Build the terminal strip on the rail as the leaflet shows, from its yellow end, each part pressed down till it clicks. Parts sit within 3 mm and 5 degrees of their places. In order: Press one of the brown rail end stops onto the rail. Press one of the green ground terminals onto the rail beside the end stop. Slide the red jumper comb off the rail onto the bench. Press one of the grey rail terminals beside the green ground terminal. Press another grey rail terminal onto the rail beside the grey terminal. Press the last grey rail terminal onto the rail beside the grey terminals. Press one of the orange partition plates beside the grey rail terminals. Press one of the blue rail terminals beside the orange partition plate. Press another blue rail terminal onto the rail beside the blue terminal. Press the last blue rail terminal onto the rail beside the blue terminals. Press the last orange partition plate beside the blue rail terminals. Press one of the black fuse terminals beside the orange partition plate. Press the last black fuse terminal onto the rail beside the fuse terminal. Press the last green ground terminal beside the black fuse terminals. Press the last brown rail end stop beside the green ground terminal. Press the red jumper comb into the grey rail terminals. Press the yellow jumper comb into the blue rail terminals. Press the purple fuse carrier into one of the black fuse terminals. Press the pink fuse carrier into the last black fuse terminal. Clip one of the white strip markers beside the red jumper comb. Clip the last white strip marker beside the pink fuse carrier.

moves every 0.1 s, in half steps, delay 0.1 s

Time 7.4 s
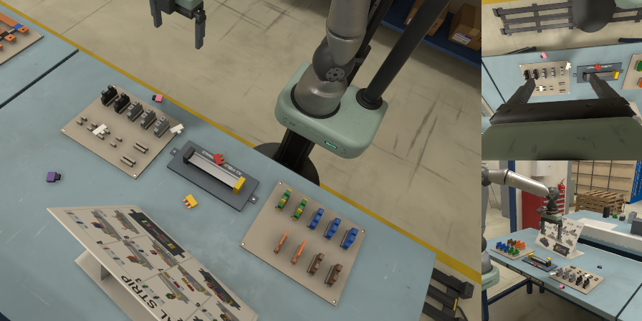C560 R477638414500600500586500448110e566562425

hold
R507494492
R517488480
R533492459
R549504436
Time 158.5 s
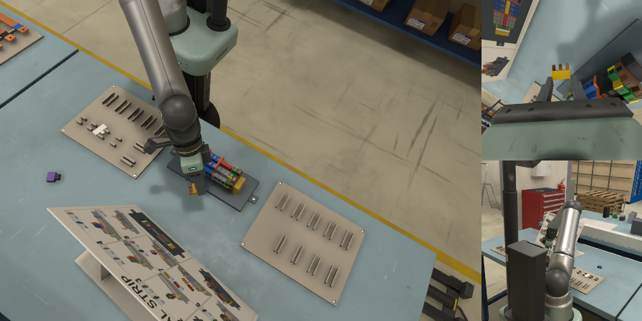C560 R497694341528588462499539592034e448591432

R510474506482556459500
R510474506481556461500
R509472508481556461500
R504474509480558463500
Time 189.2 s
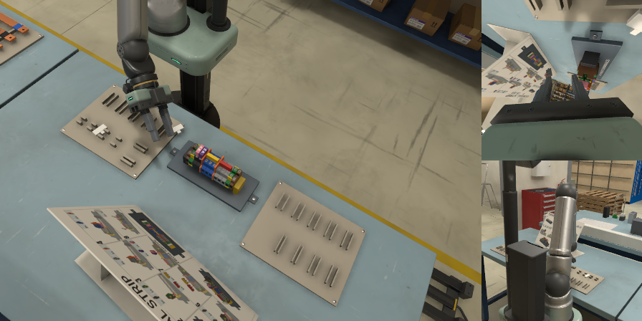C560 R466685370525563427560549563041e459570461

R411518529536518556500
R408522534552516542500
R415520534553514524500e455500494
R437512523536510505500
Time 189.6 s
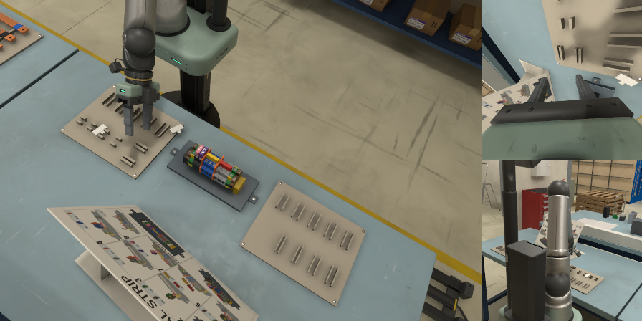C560 R447689378490585449550549572055e458569464

R463508515526504492500
R469508514521502489500
R470508515519502488500
R473508514519504488500e467508490
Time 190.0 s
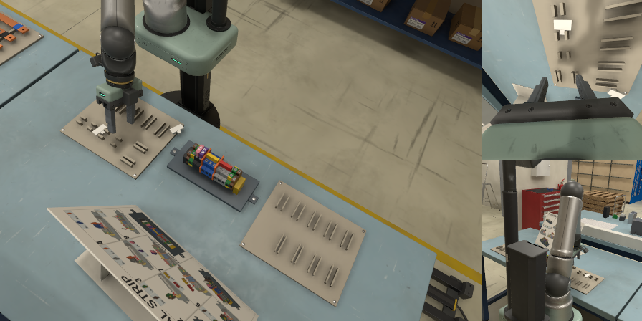C560 R438691382494594467554531578055e445570463

R466510515517502480500e457512491
R457514518512500463500e426516496
R447516520507502453500e410522498
R439520520502508462500e417524500
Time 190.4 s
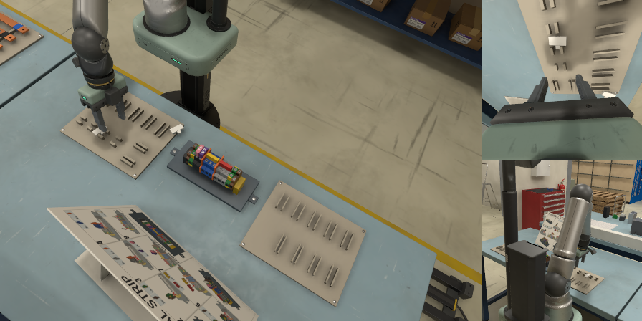C560 R430694386514596477560510580055e431573461

R433528519499510478500e433524500
R449538516501508491500e452524490
R476544509504504498500
R494530503
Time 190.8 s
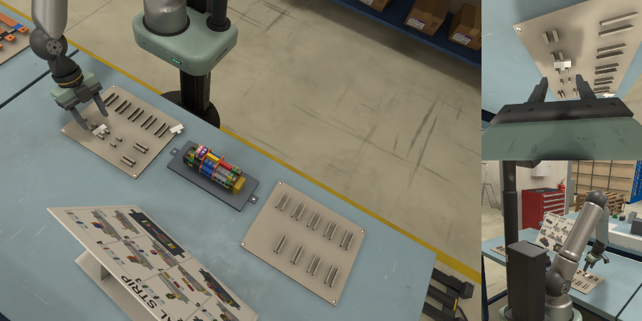C560 R418701389527594477565500576055e420578460

hold
hold
hold
R500500500502500501500
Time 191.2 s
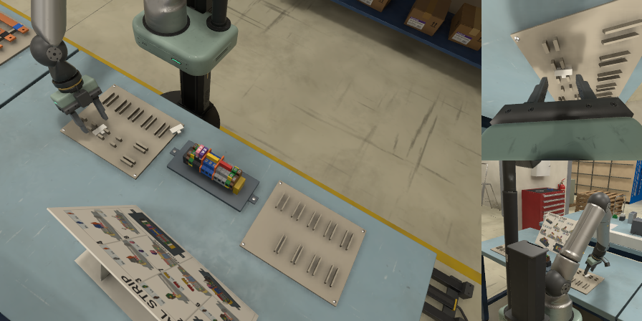C560 R418703390526594477565500576055e420579459

hold
hold
hold
R500514500
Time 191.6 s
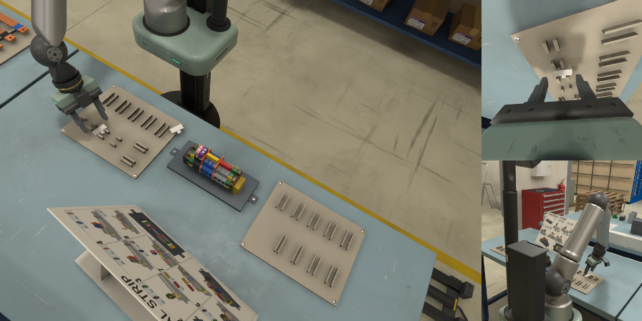C560 R418703390526594478565500576055e420579459

R500526500500498500500
R500530500
R499524502
R499516502
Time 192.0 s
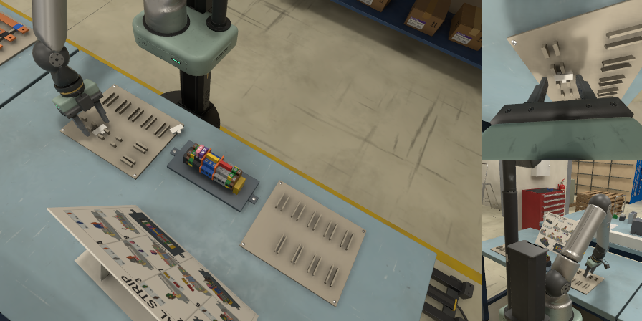C560 R418708390526594478564500576055e417582456

R500510500
hold
hold
R500500500500500500460
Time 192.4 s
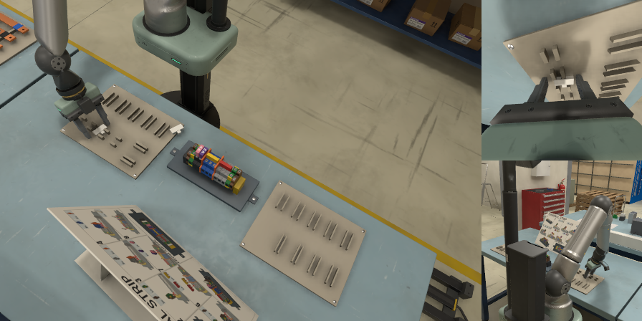C560 R418710390526594478564500576055e417583455

R500500500500500500460
R500500500500500500460
R500500500500500500490
R500500500500500500490
R500500500500500500490
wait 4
R500480500
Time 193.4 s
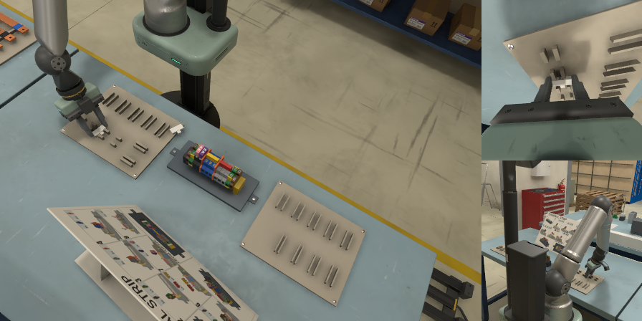C560 R418710390526594478564500576039e417583455

R500458500
R500434500
R500424500
R500430500
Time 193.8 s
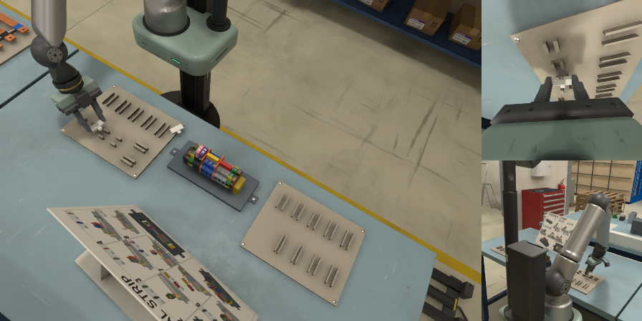C560 R418699390526594478565500576039e422576462

R500448500
R500474500
hold
hold
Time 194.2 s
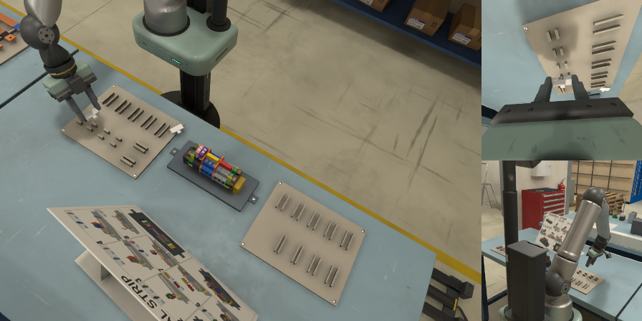C560 R418690390526594478564500576039e425574465

hold
hold
B500503500
B500510500
B500520500
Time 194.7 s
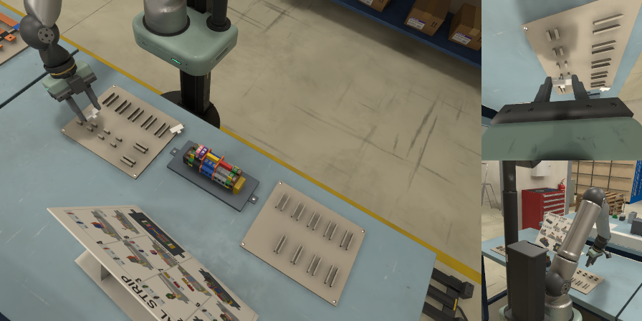C560 R418690389526594478564500576039e427574464

B500531501
B500541501
B500549501
B500556501
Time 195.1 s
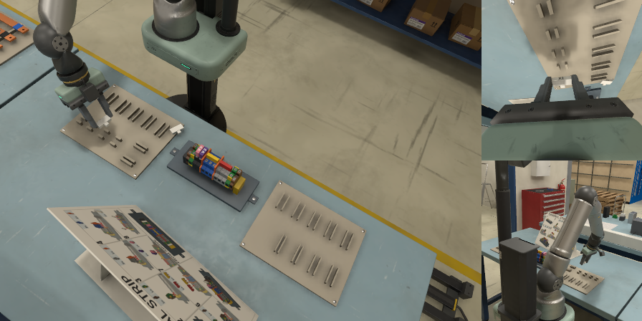C560 R431690381526594478564500577039e441574455

B499561501
B499564501
B500565501
B500565502
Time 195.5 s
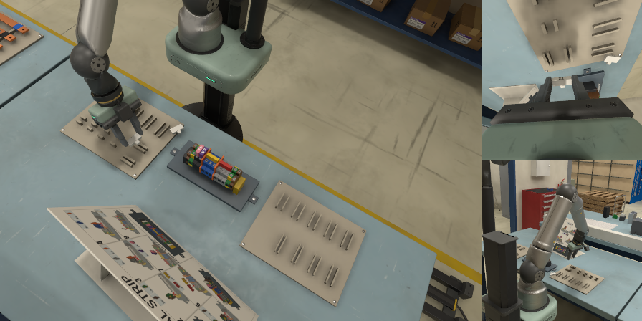C560 R455690367526594478564500577039e466574441

B500564502
B500560501
B500554501
B500547501
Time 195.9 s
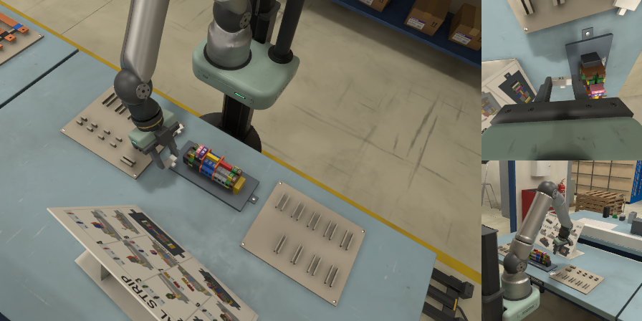C560 R479690353526594479564500577039e489574427

B500540501
B500531500
B500520500
B500509500
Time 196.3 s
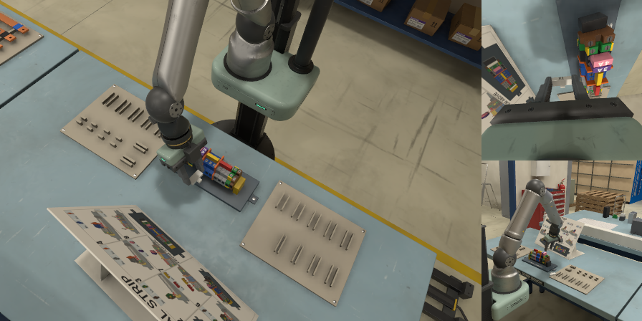C560 R494690344526594479564500577039e501574419

hold
hold
hold
hold
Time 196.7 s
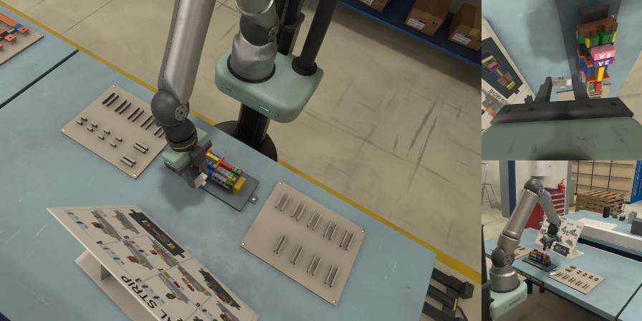C560 R494690344526594479564500577039e501574419

R505486503501502503500
R510472506504502505500
R517474507513498517500
R519486507526496531500
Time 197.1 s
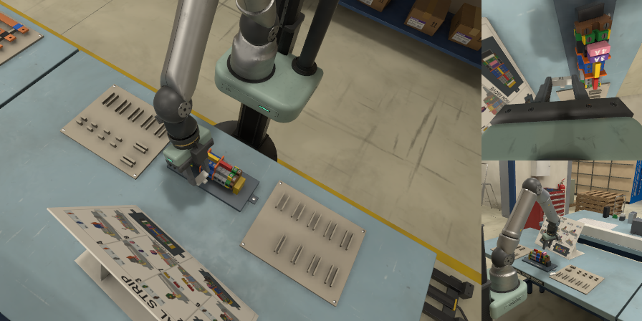C560 R496686345523595481564500577039e507571421

R525490508534494541500
R527490509539494548500
R528490512540494554500
R529490510541492557500
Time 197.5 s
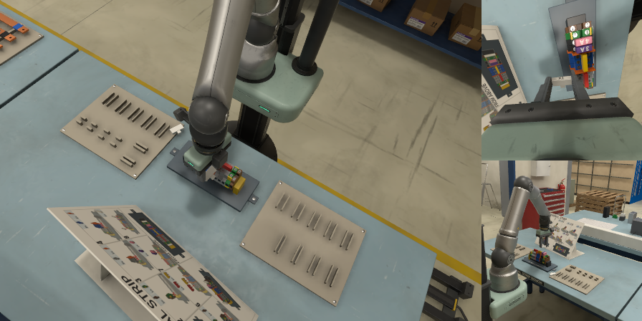C560 R502684347493599507561499579039e521572413

R528488507538492557500
R529488506538494557500
R530490508538494557500
R531492507536494556500
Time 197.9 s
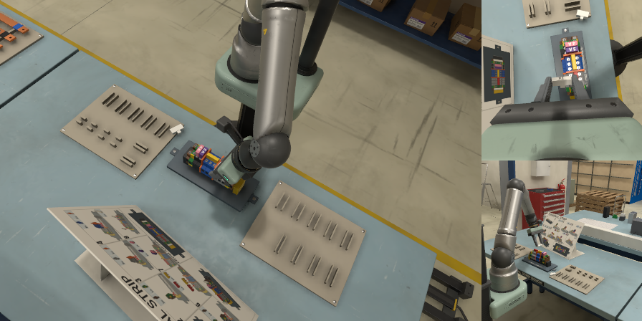C560 R508681349453582533557500582039e534580399

R534492506536494556500
R535494504536494554500
R533500503527494544500
R531508502520496533500
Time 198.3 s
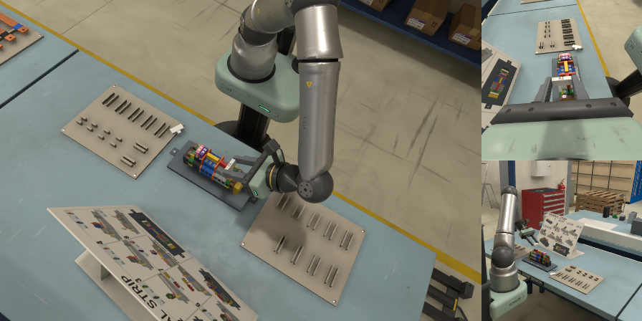C560 R515680349425546547553500585039e548593387

R524524503512498519500
R516536500
R506524501
R502508501
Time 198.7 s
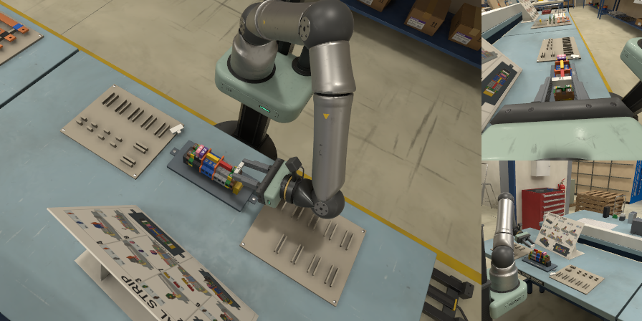C560 R520685350419534549552500586039e552600382

hold
hold
hold
R500506500
R500510500498500499500
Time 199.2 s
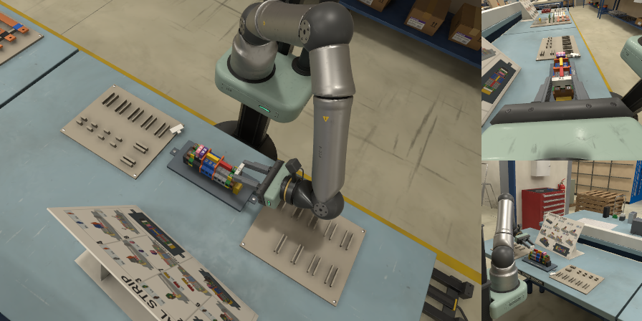C560 R520686350420534549552500586039e552600382

R501514498
R500514500
R500514500
R500510500
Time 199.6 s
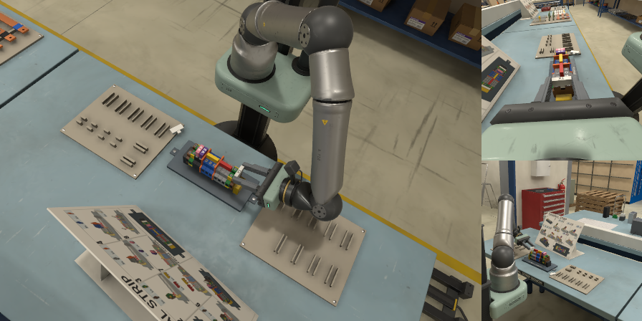C560 R520689350420535548552500586039e553602381

R499506502
R496504502
R496508502
R499512502
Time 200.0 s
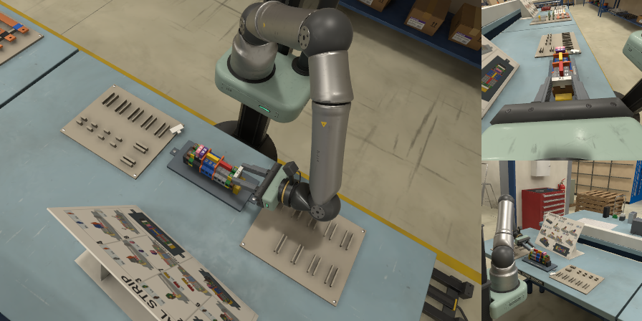C560 R519690350420534549552501585039e552603381

R503516499
R503520499
R501520498
R501518498
